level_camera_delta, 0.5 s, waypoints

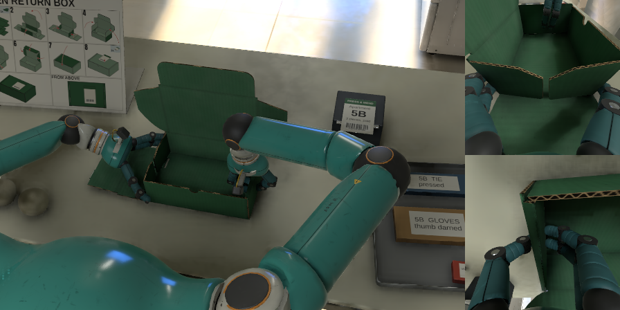R -13 1028 812, 8 98 19, -96 3 27, 7, tips 0 -13 141, 12 11 143, -12 11 142. L -232 1037 883, 88 42 -21, -26 7 -96, 126, tips 0 92 134, 12 -85 139, -12 -80 141. Base. Camera 1061, -4 75 66, 100 6 0

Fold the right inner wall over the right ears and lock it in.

R502503498503497510493t500518494i500489497m500488496 L501503499498500500500t500480510i500504502m500530508 B500500500
